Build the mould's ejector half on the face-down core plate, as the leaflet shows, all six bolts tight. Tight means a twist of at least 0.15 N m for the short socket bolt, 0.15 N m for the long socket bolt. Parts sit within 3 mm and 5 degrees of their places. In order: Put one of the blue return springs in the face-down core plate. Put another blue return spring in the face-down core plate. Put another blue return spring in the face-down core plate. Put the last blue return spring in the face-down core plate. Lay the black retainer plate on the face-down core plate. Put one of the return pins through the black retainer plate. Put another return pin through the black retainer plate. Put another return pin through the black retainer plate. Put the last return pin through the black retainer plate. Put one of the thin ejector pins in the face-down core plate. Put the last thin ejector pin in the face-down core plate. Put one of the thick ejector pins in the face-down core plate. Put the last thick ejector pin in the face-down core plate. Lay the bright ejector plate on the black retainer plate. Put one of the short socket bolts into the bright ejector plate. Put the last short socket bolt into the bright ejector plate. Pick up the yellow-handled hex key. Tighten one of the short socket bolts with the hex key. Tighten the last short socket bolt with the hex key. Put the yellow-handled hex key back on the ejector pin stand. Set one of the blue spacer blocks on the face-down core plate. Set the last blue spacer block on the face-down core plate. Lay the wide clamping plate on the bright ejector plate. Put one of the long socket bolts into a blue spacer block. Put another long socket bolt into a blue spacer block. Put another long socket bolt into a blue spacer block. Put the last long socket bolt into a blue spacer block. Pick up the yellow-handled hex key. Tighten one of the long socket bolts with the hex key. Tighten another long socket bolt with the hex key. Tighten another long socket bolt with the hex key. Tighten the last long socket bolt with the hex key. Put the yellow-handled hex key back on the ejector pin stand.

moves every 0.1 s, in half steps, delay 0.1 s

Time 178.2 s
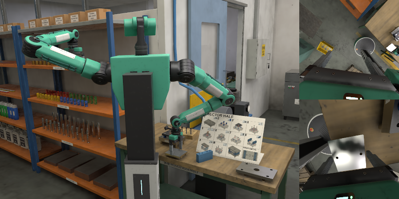C513 R540692663500600500561500579110e623597665 L369541697499600499599500489110e338504611

R500512498
hold
hold
R502500500500500500460
R502500500500500500460
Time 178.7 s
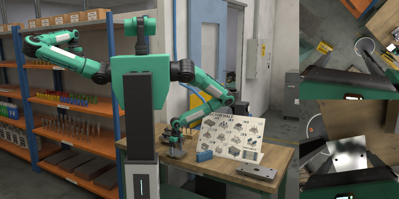C513 R540695663500600500561500579110e623598665 L369541697499600499599500489110e338504611

R502498498502500500460
R502498498502500500490
R502498498500500500490
R502498498500500500490
